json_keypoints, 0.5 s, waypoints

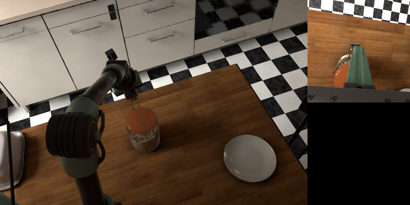R 410 169 1113, 33 14 -93, 71 -69 15, 0. Camera -27 -192 1888, 46 31 -83, 45 -89 -8
{"arm": {"points": [370.1, 152.2, 1225.5, 402.7, 175.5, 1111.9, 416.9, 161.7, 1114.9]}}

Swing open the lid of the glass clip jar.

{"arm": {"points": [386.4, 152.9, 1205.5, 386.9, 162.7, 1085.5, 401.4, 148.9, 1086.1]}}
